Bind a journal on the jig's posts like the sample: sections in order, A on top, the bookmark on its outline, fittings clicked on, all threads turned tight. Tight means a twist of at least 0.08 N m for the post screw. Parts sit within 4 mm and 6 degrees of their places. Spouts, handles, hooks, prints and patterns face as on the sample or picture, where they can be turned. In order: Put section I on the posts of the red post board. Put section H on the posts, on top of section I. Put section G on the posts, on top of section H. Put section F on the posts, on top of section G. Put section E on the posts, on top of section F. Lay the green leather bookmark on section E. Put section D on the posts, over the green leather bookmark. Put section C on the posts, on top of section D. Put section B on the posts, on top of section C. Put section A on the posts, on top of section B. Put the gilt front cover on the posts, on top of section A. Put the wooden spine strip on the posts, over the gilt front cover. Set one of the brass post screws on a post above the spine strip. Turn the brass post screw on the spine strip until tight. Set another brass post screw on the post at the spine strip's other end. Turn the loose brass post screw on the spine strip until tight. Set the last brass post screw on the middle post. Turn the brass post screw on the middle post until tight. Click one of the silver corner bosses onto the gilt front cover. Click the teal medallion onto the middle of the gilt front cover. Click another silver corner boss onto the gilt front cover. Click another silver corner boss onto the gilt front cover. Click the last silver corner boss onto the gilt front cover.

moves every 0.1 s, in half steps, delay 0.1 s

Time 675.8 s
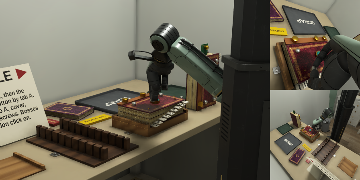C515 R517606612500600501499499600002t522540629i525568631m509554576r487551568e593591562

R498502501
R493510501
R487518500
R486522502
R487520503
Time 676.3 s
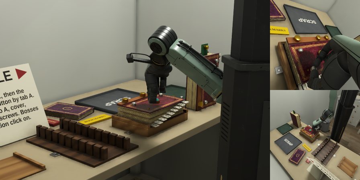C515 R515608612500600500499500600002t522540629i525568631m509554576r487551568e593591562

R493516501
R497514500
R500512500502500499500
R501512502
R500508500
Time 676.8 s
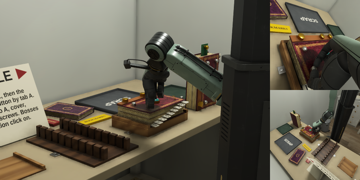C515 R514613613500600501499499600002t522540629i525568631m509554576r487551568e594591562

hold
hold
R500506500t502509496i501492496
R500510500t502512494i502489494
R500514500
R500518500t502513494i502488494r500501499
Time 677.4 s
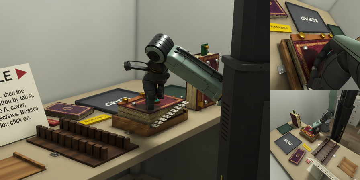C515 R514613613500600501499499600002t522540629i524568630m509554576r487551568e594591561

R500522500
R500526500
R500528500
R500528500
hold
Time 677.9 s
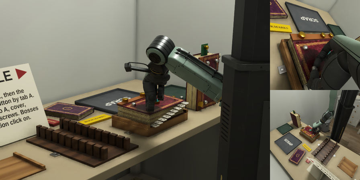C515 R514614613499600501499499600003t522539627i525568629m509554576r487552567e595591561

hold
R500520500
R500512500
R500506500
R500502500
R500500500
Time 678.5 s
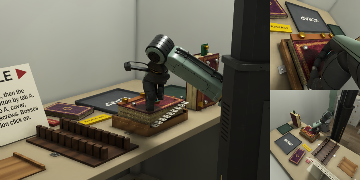C515 R514614613500600501499499600003t522539628i525568630m509554576r487552567e594591561

R500498500
hold
hold
hold
R500498500
R500494500
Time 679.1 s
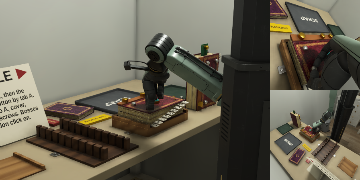C515 R514613613500600500499500600002t522540629i524568631m509554576r487552567e594591562

hold
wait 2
R500502500t500506497i501494497
R500504500t500499500i500499500
Ri500501500
R500496500t500499500
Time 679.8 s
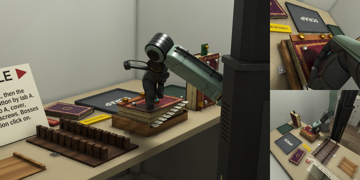C515 R514613613500600501499499600002t522539629i524568631m509554576r487552567e594591562

R500480500t500499500i500502500
R500464506t500498500i500503500m500500501r500499501
R496458535503508500500t500495500i499507500m500499507r500498506
R492458567506516500500i499507500m500498509r500497508
R487464587507522499500t500498500m500498509r500497508
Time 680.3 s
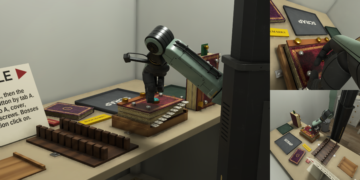C515 R513606616500600501501499600007t522537629i524572631m509553578r487551569e589592563

R485468597509524498500m499500507r500499506
R487472603509526498500r500500504
R491476604510528499500r500500503
R499486603510532499500m500501501
R504498604510538499500
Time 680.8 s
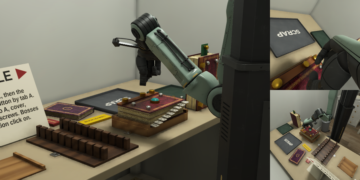C515 R510598643501600507524492597011t522535629i523577631m508552589r487549579e568592572

R510510604508542501500
R517520604510546502500m500500501
R524528600510548502500
R526536596507548502500
R529540596505550503500
